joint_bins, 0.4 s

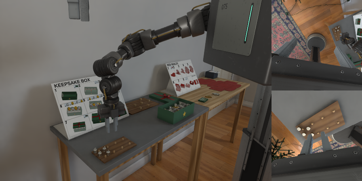R joints 69 22 -97 80 -72 -16 34, 517 -180 111, 0 0 -100, -92 -39 0, 24. L joints 129 6 -116 72 -84 43 150, 570 118 573, 1 0 -100, 0 -100 0, 110. Torso joints 879. Base. Camera 484 586 546, -9 -95 -31, -100 9 3

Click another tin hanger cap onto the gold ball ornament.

130 96 130 71 130 140 125 56 128 127 128 128 128 128 128 255 128 128 128 128
